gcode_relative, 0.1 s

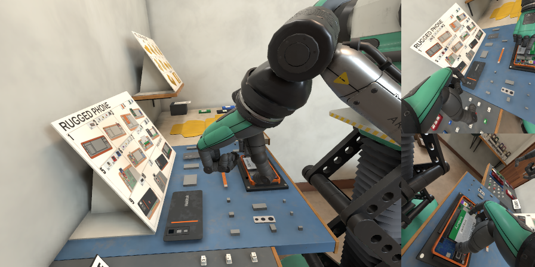R 301 -107 35, 2 1 -100, -1 100 1, 53, tips 16 1 124, 15 93 125, 7 45 63, -10 43 56, -22 41 51. L 401 198 166, -11 -11 -99, -75 66 1, 36, tips 15 -12 112, 15 -82 113, 6 -44 74, -9 -40 66, -21 -39 60. Base. Camera 446 508 349, 3 -95 -32, -100 0 -8

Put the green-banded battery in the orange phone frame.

T1 G91 G1 X0.0 Y0.0 Z0.0 A0.0 B0.0 C0.0 S54.0
T1 M100 (thumb) 0.6 -1.3 -0.1
T2 G91 G1 X0.0 Y0.0 Z0.0 A0.0 B0.0 C0.0 S36.2
